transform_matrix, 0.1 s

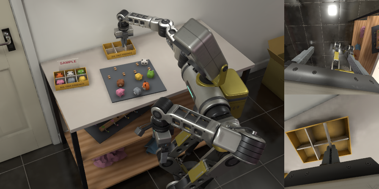R 287 -723 857, 0 -1 -100, -99 -12 0, 3. L 317 250 1066, 0 0 -100, 0 -100 0, 110. Base. Camera 542 935 2028, -16 -70 -69, -98 21 1
right matrix: 0.119 -0.993 -0.001 0.287 -0.993 -0.119 -0.008 -0.723 0.008 0.002 -1.000 0.857; gripper: 0.003
left matrix: 1.000 0.000 0.000 0.317 0.000 -1.000 0.000 0.250 0.000 0.000 -1.000 1.066; gripper: 0.110
base: 0.000 0.000 0.000

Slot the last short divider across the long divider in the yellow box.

right matrix: 0.120 -0.993 0.000 0.286 -0.993 -0.120 -0.008 -0.723 0.008 0.002 -1.000 0.841; gripper: 0.000
